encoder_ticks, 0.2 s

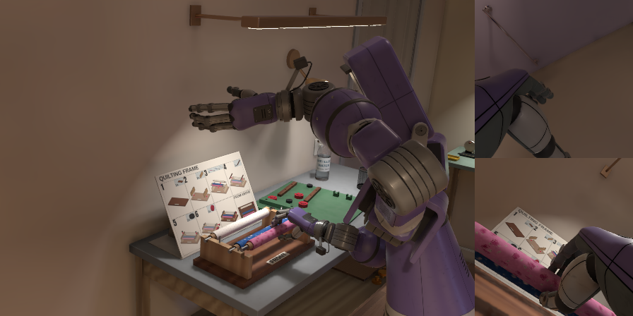R joints 1 20 -40 137 -66 -65 60, 388 -124 115, 74 -19 -64, 63 -14 77, 26, tips 16 25 124, 21 66 125, 4 66 126, -12 65 121. L joints 34 123 24 132 -112 69 1, 408 301 589, 96 -27 -1, -26 -93 28, 96, tips 15 12 123, 21 -106 124, 4 -106 125, -13 -107 122. Torso joints 514. Base. Camera -84 1256 805, 39 -87 -30, -90 -42 4
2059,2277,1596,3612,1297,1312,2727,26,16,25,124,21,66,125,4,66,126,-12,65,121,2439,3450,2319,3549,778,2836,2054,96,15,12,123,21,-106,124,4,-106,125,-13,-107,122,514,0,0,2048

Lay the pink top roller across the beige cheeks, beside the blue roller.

2059,2278,1598,3605,1296,1317,2734,11,16,41,120,21,57,123,4,64,125,-12,61,120,2439,3450,2319,3550,778,2836,2054,96,15,12,123,21,-106,124,4,-106,125,-13,-107,122,514,0,0,2048
